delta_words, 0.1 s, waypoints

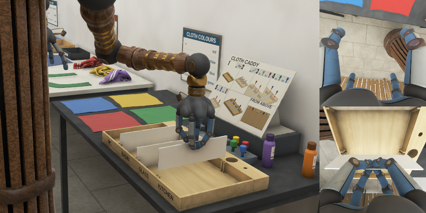R 140 559 1416, 1 100 -3, 96 -1 -28, 6, tips 0 -13 177, 11 -1 177, 0 13 177, -12 1 178. L -531 412 1982, 0 100 0, 99 0 -14, 195, tips 0 110 179, 110 0 179, 0 -110 179, -110 0 179. Base. Camera 1521, 1 29 96, 100 -3 0

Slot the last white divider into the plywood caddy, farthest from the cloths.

R left 2 down 3 tipnear 1 close 6t498518488i477515483m508476483r525485482 L right 0 tipaway 0 B500500500
